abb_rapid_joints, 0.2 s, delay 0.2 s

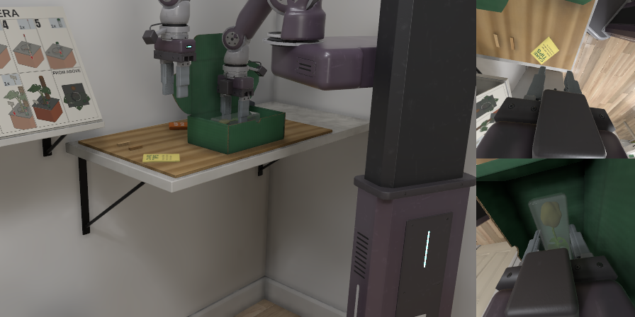R joints -47 61 19 65 1 35 -65, 390 171 69, -1 0 -100, 93 37 0, 52. L joints 43 21 21 125 1 13 -111, 269 384 184, 0 0 -100, -92 -39 0, 40. Torso joints 850. Base. Camera -1020 825 434, 86 -41 -29, -42 -91 3
T_ROB_R: MoveAbsJ [-47.2,60.9,19.1,64.6,0.7,35.2,-65.3], vmax, fine, tool0;
T_ROB_R: g_MoveTo 51.8;
T_ROB_L: MoveAbsJ [43.1,21.4,21.2,124.9,0.9,12.6,-111.3], vmax, fine, tool0;
T_ROB_L: g_MoveTo 39.8;
Set_torso [850.3];
Set_base [0.0,0.0,0.0];

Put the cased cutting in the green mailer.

T_ROB_R: MoveAbsJ [-47.3,67.3,19.0,60.3,0.7,33.0,-65.3], vmax, fine, tool0;
T_ROB_R: g_MoveTo 49.0;
